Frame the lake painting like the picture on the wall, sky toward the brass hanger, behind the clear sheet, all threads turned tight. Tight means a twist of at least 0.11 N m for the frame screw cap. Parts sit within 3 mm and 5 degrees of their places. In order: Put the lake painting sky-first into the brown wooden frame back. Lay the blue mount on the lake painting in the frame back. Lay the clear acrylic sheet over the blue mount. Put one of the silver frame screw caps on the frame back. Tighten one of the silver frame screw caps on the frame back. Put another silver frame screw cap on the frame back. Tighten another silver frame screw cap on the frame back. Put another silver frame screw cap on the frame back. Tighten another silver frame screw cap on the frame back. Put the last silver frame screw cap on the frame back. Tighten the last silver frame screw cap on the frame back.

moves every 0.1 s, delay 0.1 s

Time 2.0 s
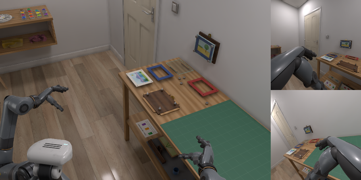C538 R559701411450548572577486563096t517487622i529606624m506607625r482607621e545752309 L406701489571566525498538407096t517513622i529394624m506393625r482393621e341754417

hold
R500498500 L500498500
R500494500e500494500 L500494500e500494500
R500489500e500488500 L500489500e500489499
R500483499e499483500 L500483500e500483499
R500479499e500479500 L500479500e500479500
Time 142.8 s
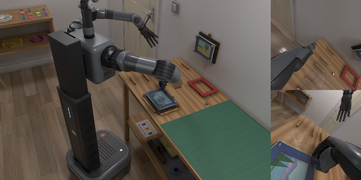C538 R549750583499600506475494597010t516534623i525561625m506559624r486543556e535655490 L538708666555549433477431431026t558397574i533360601m506347601r478356597e417659684

hold
R499499501497499499500t505524491i499487495m500489495
R500499502495498497500t501508498i500496499m500496499
R500499501496494498500t500499500i500501500m500501500
R501499500498487499500i500502500m500502500
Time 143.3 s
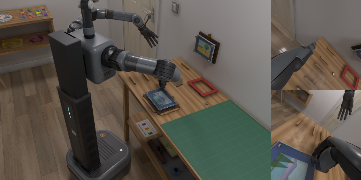C538 R549750584501600502474499597012t516532624i525561625m506559625r486543556e535655490 L539708666555549433477431431026t558397574i533360601m506347601r478356597e417659684

R501500500499470499500t500499500i500502500m500502500
R500500500500455500500t500498500i500502500m500502500e516524517
R500500500500449501500t500495500i500505500m500506500r500499502
R500500500500448500500t500494500i501506500m500508500r500499505
R500500501499448500500t500496500i500503500m500506500r500499505
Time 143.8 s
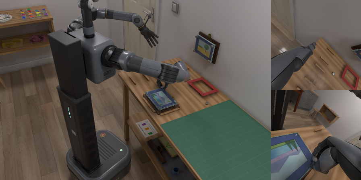C538 R549750583501600501418500558021t516528624i525566625m506564625r486542557e541665497 L539708666555549433477431431026t558397574i533360601m506347601r478356597e417658684

R500500501499448500500m500502500r500499505e517517539
R500500501499447500500r500499505
R500499501499450500500r500499505
R500499501498464503500
R500500500497479506500
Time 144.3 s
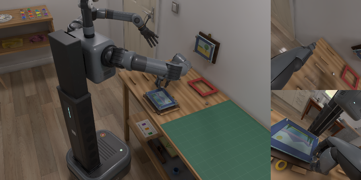C538 R549750584500600501405500469027t516525624i525568625m506568625r487541566e549674516 L539708666555549433477431431026t558397574i533360601m506347601r478356597e417658684

R500500500498490505500
hold
hold
hold
R500501500t501505500i499494500m500495500
hold
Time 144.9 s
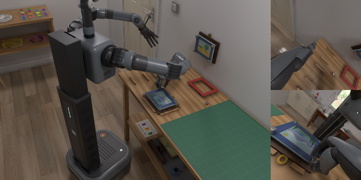C538 R549750584494600498410494456027t516525624i525568625m506568625r487541566e550676522 L539708666555549433477431431026t558397574i533360601m506347601r478356597e418658684

R500502499t500505500i499494500m500495500
Rt500504500i499494500m500495500
R500500500500501500500t500504500i500499500m500495500
Rt500499500m500495500
Rt501507498i500494498m500497498
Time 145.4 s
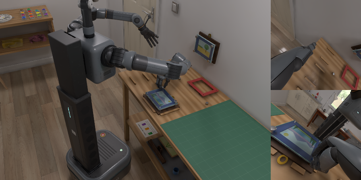C538 R549750584494600498410494457014t517530624i525561625m506561625r487541566e550676522 L538708666555549433477431431026t558397574i533360601m506347601r478356597e418658684

R500500500500501500500t502518494i499487496m500492496r500500498
R500500500500507499500t503525491i499485495m500490494r500500497
R500500500500514499500t502523491
R500500500500518500500m500490495r500500497
R500499500500519500500t503522492r500500497
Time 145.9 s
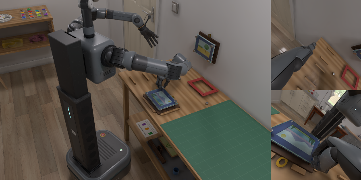C538 R549750584495600498406495467011t516533623i525560625m506560624r487541564e550676519 L539708666555549433477431431026t558397574i533360601m506347601r478356597e418658684

R500499500500519500500
R500500500500518500500t504522492r500500497
R500500500500518500500
R500500500500517500500
R500500500500511500500r500501498
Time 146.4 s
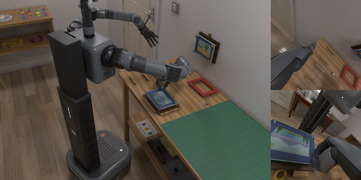C538 R549750584495600500400495501011t515533623i525560625m506560624r487541560e548675512 L538708666555549433477431431026t558397574i533360601m506347601r478356597e417658684

hold
Rt505524491i499486495m500489495r500501498
Rt506527489i499485494m500487494r500501498
R500500500500501500500t507531486i499482493m500485493
R500500500500508500500
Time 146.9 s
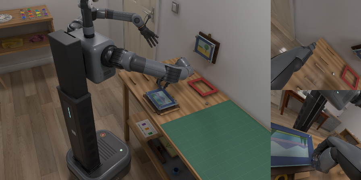C538 R549750584495600500401494511010t515533623i525559625m506560624r486542557e547674510 L538708666555549433477431431026t558397574i533360601m506347601r478356597e417658684

R500500500500515500500
R500500500500518500500
R500500500500519500500
R500500500500519500500
R500500500500519499500
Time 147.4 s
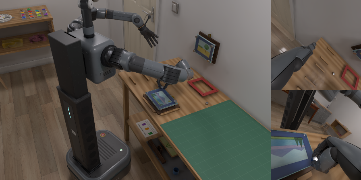C538 R549750583495600502408494539010t516533623i525559625m506560624r486543556e545672504 L538708666555549433477431431026t558397574i533360601m506347601r478356597e417658684

R500500500501519499500
R500500500501518500500
R500500500500511500500
R500500500
hold
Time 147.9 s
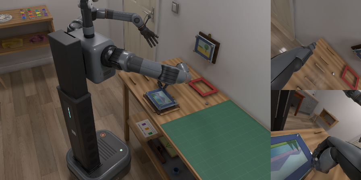C538 R549750583496600504422495562010t515533623i525559625m506560624r486543556e542667498 L538708666555549433477431431026t558397574i533360601m506347601r478356597e417658684

hold
R500500500500507500500
R500500500500515500500
R500500500500518500500
R500500499500517500500t509531486
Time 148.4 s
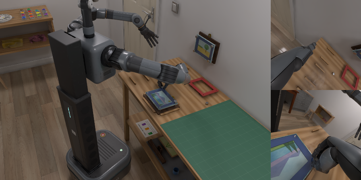C538 R549750583496600504431494572010t514533623i525559625m506560624r486543556e541665496 L538708666555549433477431431026t558397574i533360601m506347601r478356597e417658684

R500500500500517500500
R500500500500518499500
R500500500500518499500
R501500500500516500500
R501500500500510500500
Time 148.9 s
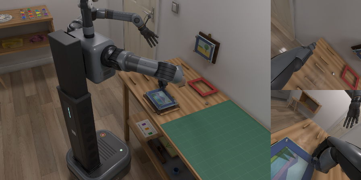C538 R548750583498600505457494590010t516533623i524558625m506560625r486543556e537659491 L538708666555549433477431431026t558397574i533360601m506347601r478356597e417658684

Rm500484491
hold
hold
R501500501497500498500t504516495i499492497m500491497
R501499501495499496500t499500500i500499500m500500501
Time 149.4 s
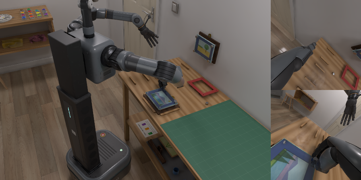C538 R548750583498600505462495593010t516533623i524558625m506561624r486543556e536657491 L538708666555549433477431431026t558397574i533360601m506347601r478356597e417658684

R501499501496494497500t500499500i500501500m500501500
R502500501499487499500t500499500i500501500m500501500
R502500500500472500500t501499499i500502499m500501499
R502500500500459500500t500498500i500502500m500502500
R501500501499453500500t501494500i501508500m500507500r500499504
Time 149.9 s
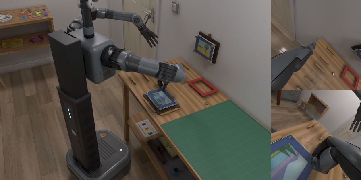C538 R549750584501600501437500578016t516530623i525562625m506563625r486543556e539661493 L538708666555549433477431431026t558397574i533360601m506347601r478356597e418658684

R500500501499452500500i501508500m500506500r500499505
R500500501499451500500t501497500m500503499r500500506e516520534
R499500500499451500500i500501500r500499506
R499499500499451500500r500499505
R500499500499454500500r500499504
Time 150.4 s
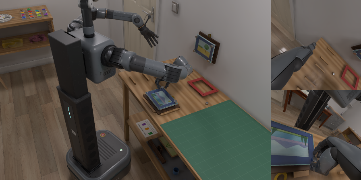C538 R549750584501600501400501500027t517525623i526569625m506568624r487541564e547673509 L539708666555549433477431431026t558397574i533360601m506347601r478356597e418658684

R501499501498465503500
R501500501497479506500
R500500500497490505500
hold
hold
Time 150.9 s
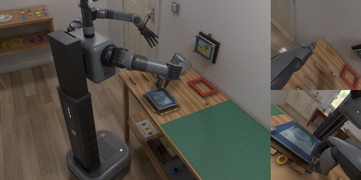C538 R549750584495600498410494457026t517525623i525568625m506568624r487541567e550677521 L539708666555549433477431431026t558397574i533360601m506347601r478356597e418658684

hold
R500500500t500502501i500496500m500498501
R501500500t500504501i499494500m500496501
Rt500504500m500496500
R500500500t500506500i499494500m500494500
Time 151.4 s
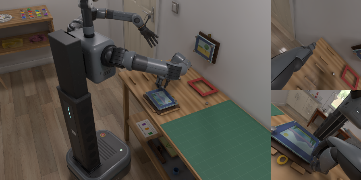C538 R549750584495600498410495457021t517528624i525564625m506565625r487541567e550677522 L539708666555549433477431431026t558397574i533360601m506347601r478356597e418658684

Rt500506500i499494500m500494500
Rt500502500i499494500m500495500
Rt500500499i500499499m500494499
R500501500500502500500t501509497i500494498m500496498
R501501500500508500500t502523493i499488496m500492496r500500498
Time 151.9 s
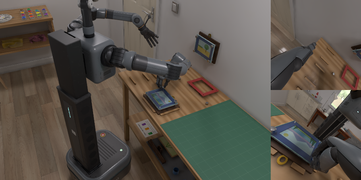C538 R549750584495600498410494457014t517529624i525560625m506559625r487541567e550677522 L538708666555549433477431431026t558397574i533360601m506347601r478356597e418658684

R501500500500514500500t504532488i499483494m500488494r500500497
R500500500500517500500t503525491i499486495m500490495
R499500500500518500500m500489495r500500497
R499500500500519500500t506526490i499485494m500488494r500500497
R499500500500519500500t507529488i499484494m500486493
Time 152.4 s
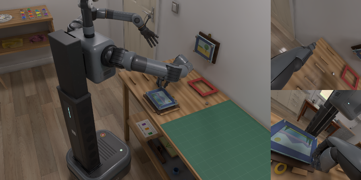C538 R549750584495600499401494484011t513532623i525559625m506560625r487541563e549677517 L539708666555549433477431431026t558397574i533360601m506347601r478356597e418658684

R500500501500519500500t509532486i499483493m500485492r500500497
R500500501501517500500t509533485m500483491
R500500501501511500500t510533485r500501497
Rt511533485
R500500501
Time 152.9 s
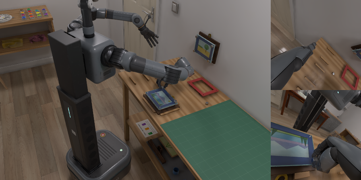C538 R549750584494600501401494511010t512533623i524558625m506560625r487541559e547675510 L538708666555549433477431431026t558397574i533360601m506347601r478356597e418658684

Rt512533485r500501498
R500500501500500499500t510525491i499487495m500487494r500501499
R499500501500500496500t503509498i500496499m500495498r500500501
R499499501500498493500t499500500i500501500m500501500r500499501
R499499501500492495500t500499500
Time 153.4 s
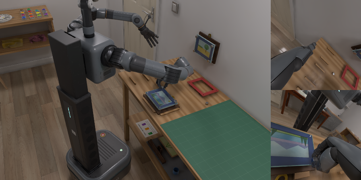C538 R549750584498600501401498511011t512532623i525558625m506561625r487542558e547674509 L539708666555549433477431431026t558397574i533360601m506347601r478356597e418658684

R500500501500483498500t500499500i500502500m500502500
R500500501500470500500t501499500i500502500m500502500
R500499501500460500500t501496499i501507499m500506499r500500501
R500498501499455500500t503490499i501513499m500510499r500499505
R500498500499453499500t504486500i502517500m500514500e507498529
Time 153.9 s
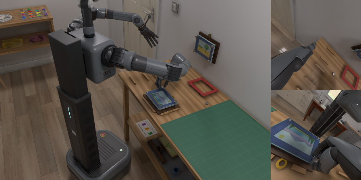C538 R549750584501600501407501462020t512528623i525564625m506566624r487541558e549676516 L539708666555549433477431431026t558397574i533360601m506347601r478356597e417658684

R500498500499453499500i501512500r500499506 L500499499
R500498500499453500500t502494500i500505500r500500504
R500498500499453500500r500500503
R499498500500454499500t501500500r500500502e503484514
R499498500500454499500
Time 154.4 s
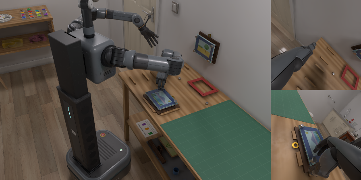C538 R549749584501600501470501405046t516516623i526578625m506578625r487540566e552674528 L539708666555549433477431431026t558397574i533360601m506347601r478356597e418658684

R500497500499457500500
R500495500499471500500
R500493500500487500500 L500500501
R500490500500493500500
R499488500500493500500
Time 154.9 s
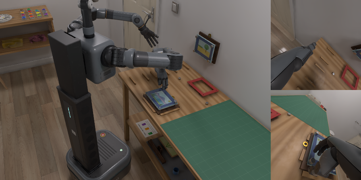C538 R549746584501600501524501403046t517516623i526578625m506578625r487540567e552667530 L539708666555549433477431431026t558397574i533360601m506347601r478356597e418659684

R499488500500494500500
R500491500500495500500 L499500499
R500495500
L500500500
hold
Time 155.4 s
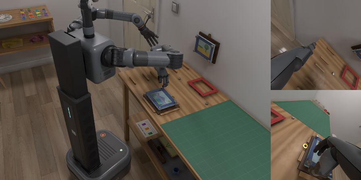C538 R548742584501600501532501405046t517516623i526578625m506578625r487540567e552664528 L539708666555549433477431431026t558397574i533360601m506347601r478356597e418659684

hold
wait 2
B499500495
B497500483
B494500465
R500500498 L501499497 B491500448
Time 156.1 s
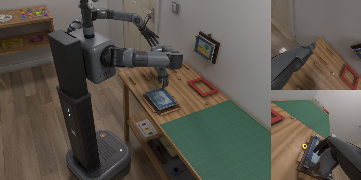C538 R548742582501600501531501405046t517516623i526578625m506578625r487540567e551664526 L540708664554549432476431432026t558397574i533360601m506347601r478356597e419659684

R501500496 B489501437
L501499496 B488501432
B488501432
B489501438
B491501449
